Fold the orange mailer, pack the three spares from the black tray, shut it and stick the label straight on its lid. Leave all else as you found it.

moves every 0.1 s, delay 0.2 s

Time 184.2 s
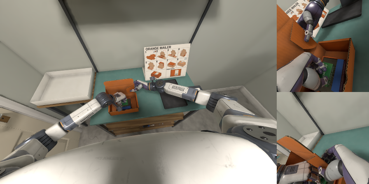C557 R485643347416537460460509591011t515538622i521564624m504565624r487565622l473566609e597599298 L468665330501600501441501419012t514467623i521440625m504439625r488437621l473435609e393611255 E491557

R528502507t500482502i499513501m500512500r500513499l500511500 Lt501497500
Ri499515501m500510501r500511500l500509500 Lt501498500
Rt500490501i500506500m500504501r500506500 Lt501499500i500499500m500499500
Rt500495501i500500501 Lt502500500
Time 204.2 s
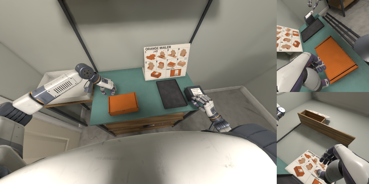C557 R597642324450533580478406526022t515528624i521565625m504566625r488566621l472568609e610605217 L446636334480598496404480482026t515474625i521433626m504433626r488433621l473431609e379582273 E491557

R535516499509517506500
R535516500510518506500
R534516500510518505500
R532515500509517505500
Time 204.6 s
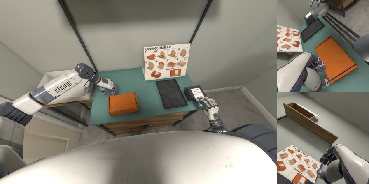C557 R612648324469518593491402516022t515528624i521565625m504566625r488566621l472568609e600614220 L446636334480598496404480482026t515474625i521433626m504433626r488433621l473431609e379582273 E491557

R521510500505511503500
hold
hold
R500500500500500500500
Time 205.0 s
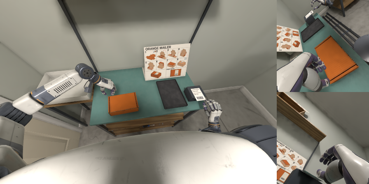C557 R623652324487507599499400507022t515528624i521565625m504566625r488566621l472568609e594621229 L446636334480598496404480482026t515474625i521433626m504433626r488433621l473431609e379582273 E491557

R500500500
hold
hold
R500501500
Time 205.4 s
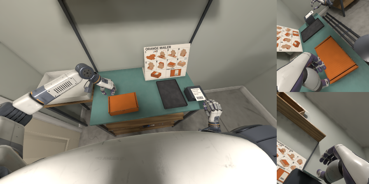C557 R623652324487507599499400507022t515528624i521565625m504566625r488566621l472568609e594621230 L446636334480598496404480482026t515474625i521433626m504433626r488433621l473431609e379582273 E491557

R500505500e498506500 L500505500e500504501
R500512500e498513500 L500512500e500511501
R500517500e499518499 L500517500e500517500
R500516500e500516499 L500515501e500516500
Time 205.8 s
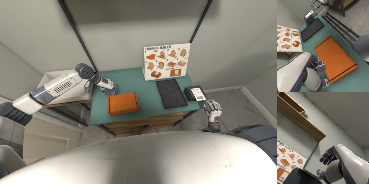C557 R623652324487507599499400507022t515528624i521565625m504566625r488566621l472568609e594620230 L446637334480598496404480482026t515474625i521433626m504433626r488433621l473431609e379581273 E491557

R500509500e500510499 L500509500e500509500
hold
hold
hold
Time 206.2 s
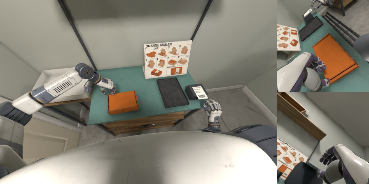C557 R623652324487507599499400507022t515528624i521565625m504566625r488566621l472568609e594621229 L446636334480598496404480482026t515474625i521433626m504433626r488433621l473431609e379582273 E491557

hold
R499501510
R497501519
R497501521
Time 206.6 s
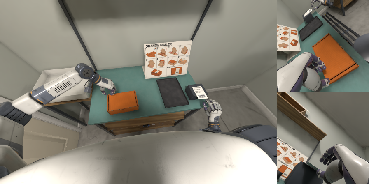C557 R623652324487507599499400507022t515528624i521565625m504566625r488566621l472568609e594621230 L446636334480598496404480482026t515474625i521433626m504433626r488433621l473431609e379582273 E491557

R498501517
R498500514
R498500512
R499500507
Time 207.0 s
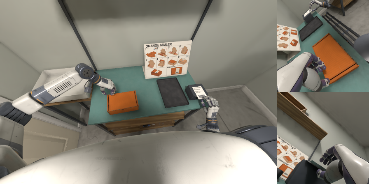C557 R622653332487507599499400507022t515528624i521565625m504566625r488566621l472568609e594622235 L446636334480598496404480482026t515474625i521433626m504433626r488433621l473431609e379582273 E491557

hold
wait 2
Rt500504500i500495500m500495500r500496500l500495500
hold
Rt500504500i500495500m500495500r500496500l500495500
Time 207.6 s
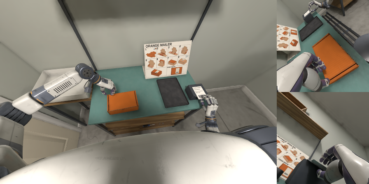C557 R621653334487507599499400507022t515528624i521565625m504566625r488566621l472568609e594622238 L446636334480598496404480482026t515474625i521433626m504433626r488433621l473431609e379582273 E491557

Rt500503500i500495500m500495500r500496500l500495500
Rt500503500i500495500m500495500r500496500l500495500
Rt500503500i500494500m500495500r500496500l500495500
Rt500504500i500494500m500495500r500496500l500495500
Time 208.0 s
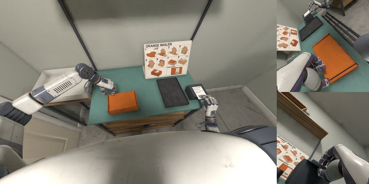C557 R621653334487507599499400507012t515533624i521559626m504560625r488561621l472562609e594622238 L446636334480598496404480482026t515474625i521433626m504433626r488433621l473431609e379582273 E491557

Rt500504500i500495500m500495500r500496500l500495500
Rt500504500m500496500r500495500l500496500
Rt500504500i500499499m500499499r500495500
Rt500504500m500500499
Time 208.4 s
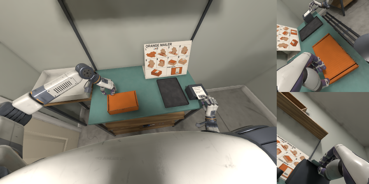C557 R621652334487507599499400507001t515537624i521553626m504553626r488556621l472555609e594622238 L446636334480598496404480482026t515474625i521433626m504433626r488433621l473431609e379582273 E491557

Rt500501500i500497499m500498499r500496500l500497500 L500500501
Rt500505498i500493498m500496499r500499500l500496500
Rt501510496i499490497m500495498r500498499
Rt501514495i499490497m501495498r500497499l501498500 L500500500
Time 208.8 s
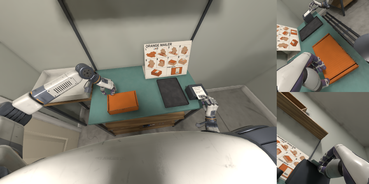C557 R621652334487507599499400507000t515540625i521553626m504553625r487552622l472553609e594622238 L446636334480598496404480482026t515474625i521433626m504433626r488433621l473431609e379582273 E491557

R500500500
R501499496r501497499
R501496492
R501493489r501497499
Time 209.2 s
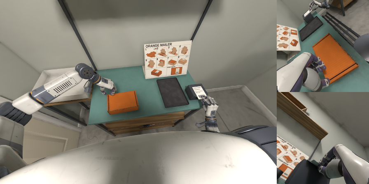C557 R621652334487507599499400507000t515540624i521551626m504552625r487551622l472549610e594622238 L446636334480598496404480482026t515474625i521433626m504433626r488433621l473431609e379582273 E491557

R502490487r500498499
R502482488
R500475493
R493465497
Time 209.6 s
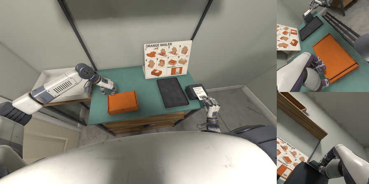C557 R622650331487507599499400507000t515540624i521550626m505551625r488549621l473549609e594622232 L446636334480598496404480482026t515474625i521433626m504433626r488433621l473431609e379582273 E491557

R485460499
R468470498
R453486497
R444499497t502514494
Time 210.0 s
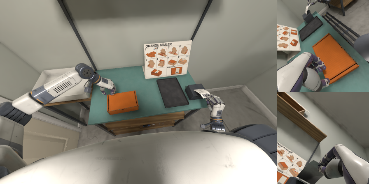C557 R619637329487508599499400508000t515540624i521550626m505551625r488549621l473549609e594619220 L446636334480598496404480482026t515474625i521433626m504433626r488433621l473431609e379582273 E491557

R442501498500499501500
R443501498
R443501498500499500500e483501487
R443501497e493497488
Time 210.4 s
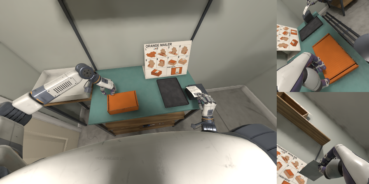C557 R599634328487508599499400508000t515540624i521550626m505551625r488549621l473549609e584620212 L446636334480598496404480482026t515474625i521433626m504433626r488433621l473431609e379582273 E491557

R443501497500498500500e497496491
R444501497e498497494
R443500498e497499497
R443500498e499501499
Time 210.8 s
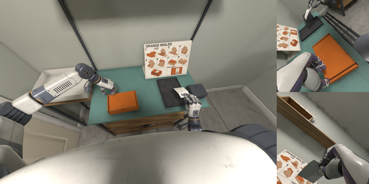C557 R576634327486508599499400508000t515540624i521550626m505551625r488549621l473549609e578620207 L446636334480598496404480482026t515474625i521433626m504433626r488433621l473431609e379582273 E491557

R444501498499498499500e500502503
R443501497e500503506
R444500497e496505509
R444500498e495507512
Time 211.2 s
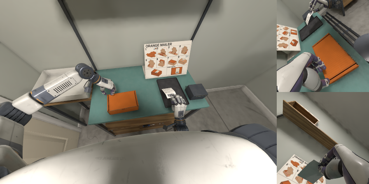C557 R553634326485508598499400508000t515540624i521550626m505551625r488549621l473549609e577620206 L446636334480598496404480482026t515474625i521433626m504433626r488433621l473431609e379582273 E491557

R444501498500499500500e496509516
R444501498499498500500e496510519
R444501497e494511521
R444501496e486511519
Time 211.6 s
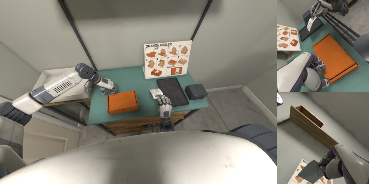C557 R530634325484509598499400508000t515540624i521550626m505551625r488549621l473549609e575623211 L446636334480598496404480482026t515474625i521433626m504433626r488433621l473431609e379582273 E491557

R444501495t503515495m499497499e474510514
R444502494500498500500
R443502493499498500500
R443503492
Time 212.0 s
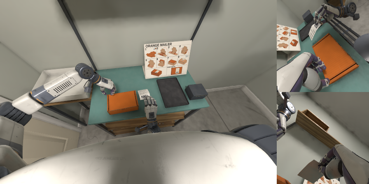C557 R508635324483509598499400509000t515540624i521550626m504551625r488549621l473549609e569627218 L446636334480598496404480482026t515474625i521433626m504433626r488433621l473431609e379582273 E491557

R443503491499499500500e464505510
R445503492e473506520
R448502492e479506526
R467502495e487504519
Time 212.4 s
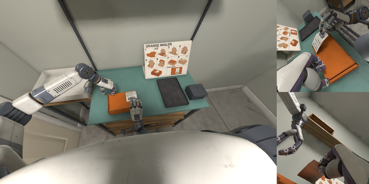C557 R485636321482510598498401510000t515540624i521550626m503551626r488549621l473549609e554629221 L446636334480598496404480482026t515474625i521433626m504433626r488433621l473431609e379582273 E491557

R487501498e496501508
R499500500500499500500e501500501
hold
hold
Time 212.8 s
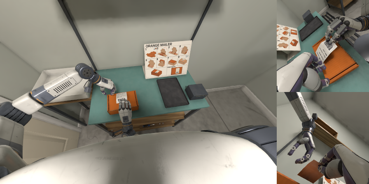C557 R471637318481510598498401510000t515540624i521550626m503551626r488549621l473549609e548631228 L446636334480598496404480482026t515474625i521433626m504433626r488433621l473431609e379582273 E491557

R499506500 L516503503
R498511500e500501507 L531505506
R499514500500501500500e500502511 L540508507500500501500
R500513500e500502511 L534511507
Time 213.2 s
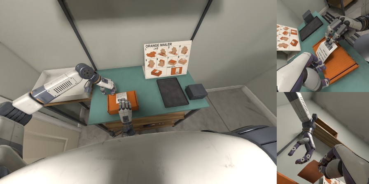C557 R471637318481510598498401510000t515540624i521550626m503551626r488549621l473549609e547631228 L447637335480598496404480481026t515474625i521433626m504433626r488433621l473431609e380582274 E491557

R499513500500501500500e498501510 L524518504
R498512499499501500500e498501509 L513523501
R498508499 L504522500
R499504500 L501516500
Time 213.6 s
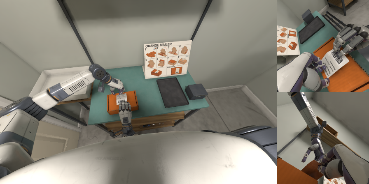C557 R470642318482510598499400510000t515540624i521550626m503551626r488549621l473549609e546632232 L461641337479598496404479482026t515474625i521433626m504433626r488433621l473431609e388586281 E491557

R500501501 L500511501
R500501502e501501506 L501510500
R500501502e502501506 L499511499
L498513499i500497501
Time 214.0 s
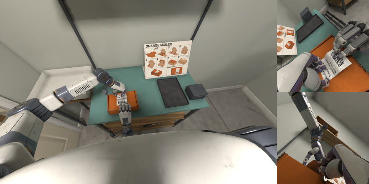C557 R470645318482511598499401511000t515540624i521550626m503551626r488549621l473549609e547632234 L462648337479598496404479482025t515474625i521435625m504433625r488433621l473431609e391589281 E491557

L497513499i500495502
Rt502511496i500494498m501497499 L496512499i500493502m500495502
R500500502t501504499i500498500m500499500 Li500491503m500494503
R500499502t500499500i500501500m500501500r500501500l500501500e504501505 Li500490503m500493503
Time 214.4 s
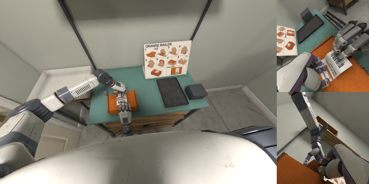C557 R469645319482511598499401511000t515540624i521550626m503551626r488549621l473549609e547632236 L463649338481598497404480481020t515474625i521439624m504437624r488433621l473431609e391590282 E491557

Rt500497500i500505501m499503500r500504500l500504500e505501507 Li500488503m500492503
R500499501t500495500i500508502m500506500r500506500l499505500 Li500487503m500491503
R500499499t499491500i500515500m500510500r500511500l500513500 Li500487503m500491503
R500500497t499491500i500508499r500509501 Li500486503m500490503
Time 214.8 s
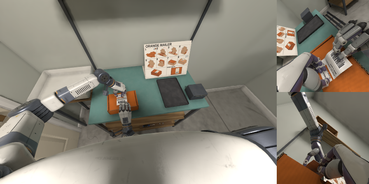C557 R470645319482510598499401510000t516538625i521550625m503552626r488550621l473550609e548632238 L463649338481598497404481481021t515474625i521439624m504437624r488433621l473431609e391590282 E491557

R500500496t499492500i500507499m501504500r500507501 Li500485504m500490504
R501501495t499496499i500502499l500503500 Li500484504m500489504
R501500494i500501500e504501498 Li500483503
R501501492t499503499l500501500
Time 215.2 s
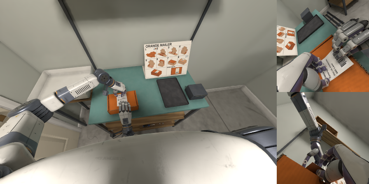C557 R470644318482511598498401511020t515526625i521561625m504562626r488561621l473562609e549632237 L463649338481598497404481481022t515474625i521438624m504436624r488433621l473431609e391590282 E491557

R502500487t499505498 Li500482503m500489504
R503499481t499506498 L497513500499499502500i500481503
R504498476500500500500t499509498 L496513500i500480503m499488504
R504498475t499512498 Li500480502
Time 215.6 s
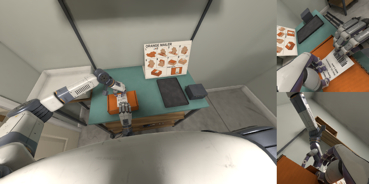C557 R471644316483510598499401510025t515521625i521562625m504561626r488562622l473564609e550632236 L463648338481598497404481482023t515474625i521437625m504435624r488433621l473431609e391590281 E491557

R502499481t500514497
Rt500515497 Li500481502
Rt501514497
Rt501514497 Li499484502m499492503
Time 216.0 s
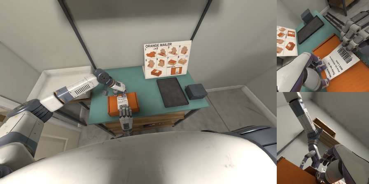C557 R472644310483510598499400510023t514523625i521562625m504561626r488562622l473564609e552632232 L463648338482598497404481481027t515474625i521432625m504431626r488433621l473431609e390590281 E491557

Rt501513497 Li499485502m499493503
Re505500504
Re509502516
R499500499t500503499e512503526 Li499486502m499494503
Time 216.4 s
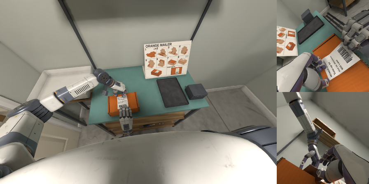C557 R472644309483510598499400510017t515529625i521562625m504561626r488562622l473564609e552632232 L463648338482598497403482481027t515474625i522432625m504431626r488433621l473431609e390590281 E491557

Rt500496502e511503532 Lm499495502
Rt500495502e509502534 Li499487502
Rt500496501e507500535 Li499487502m500496502
Re504498535 Li499487502
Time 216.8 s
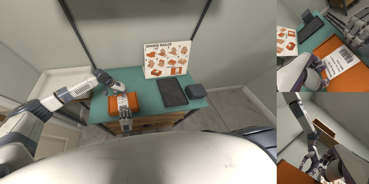C557 R472643308483510598499400510010t515536623i521562625m504561626r488562622l473564609e556633241 L463648338482598497404482481027t515474625i521432626m503431626r488433621l473431609e390590282 E491557

Re502497535 Lm500496502
R499501504497500499500e503497529 Li499488502m500497502
R499500505491500498500e507498514
R499498505486500497500
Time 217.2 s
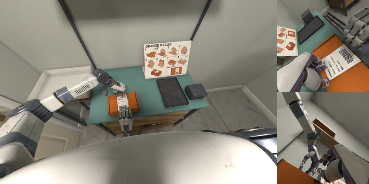C557 R472643308482510598499400510014t515532624i521562625m504561626r488562622l473564609e558632255 L463648338482598497404482481027t515474625i521432626m504431626r488433621l473431609e390590282 E491557

R499498505483500497500
R498498505483500497500 Li499488502m500497502
R499499507484500497500e509500496 Lm501497501
R499499506484500497500e507499501 Lm501498501
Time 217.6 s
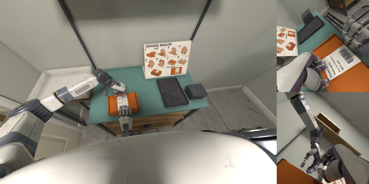C557 R472643308483526595495403526014t515532624i521562625m504561626r488562622l473564609e561632257 L463648338482598497404482481026t515474625i521433626m504432626r488433621l473431609e390590282 E491557

R499499507483500497500e505499501
R498499507483500496500
R498500507483500496500 Li498488501
R498499506484500497500 Lm500498500
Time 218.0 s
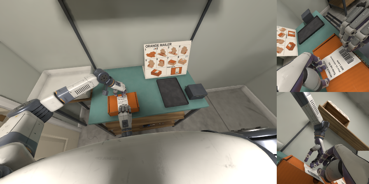C557 R472643310485548587492412547014t515532624i521562625m504561626r488562622l473564609e564632256 L463648338482598497404482481026t515474625i521433626m504432626r488433621l473431609e390590282 E491557

R499499506484500497500
R499500506486500497500
Li499489502
R498501504497500500500 Lm500499501
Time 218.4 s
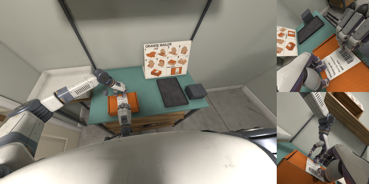C557 R471643311487566574488425565014t515532624i521562625m504561626r488562622l473564609e564632254 L463648338482598497404482481026t515474625i521433625m504432625r488433621l473431609e390590282 E491557

hold
R499501503
hold
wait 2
Lm500499501
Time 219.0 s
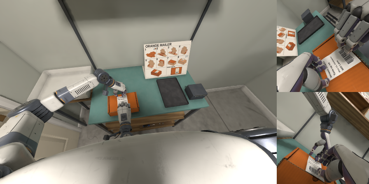C557 R471643311488572569487430570014t515532624i521562625m504561626r488562622l473564609e564632253 L463648338482598497404482481026t515474625i521433625m504433625r488433621l473431609e390590282 E491557

R499502503
R499503505
Li500489503
R499502505
Lm500499501
hold
Lm499500500
